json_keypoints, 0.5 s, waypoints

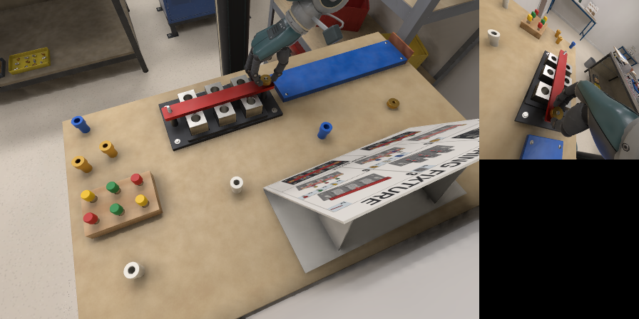R 515 -142 930, 1 0 -100, -22 -98 0, 22, tips 13 28 124, 23 64 125, 7 66 126, -10 43 56, -22 42 51. Base. Camera 920 -376 1386, -43 17 -89, 37 93 0
{"arm": {"points": [513.7, -141.9, 1049.5, 519.4, -121.2, 929.6, 510.4, -162.1, 929.4], "thumb": [13.3, 27.8, 124.2], "index": [23.3, 63.5, 124.7], "middle": [6.5, 66.0, 125.5], "ring": [-10.2, 42.8, 56.3], "little": [-21.8, 41.5, 51.3]}, "base": [0.0, 0.0, 0.000]}

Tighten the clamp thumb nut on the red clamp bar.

{"arm": {"points": [513.9, -142.4, 1049.3, 519.9, -117.4, 929.5, 509.2, -166.0, 929.2], "thumb": [13.4, 22.2, 124.6], "index": [23.4, 69.1, 124.9], "middle": [6.5, 71.4, 125.7], "ring": [-10.3, 42.4, 56.7], "little": [-21.4, 41.5, 51.3]}, "base": [0.1, -0.2, 0.000]}
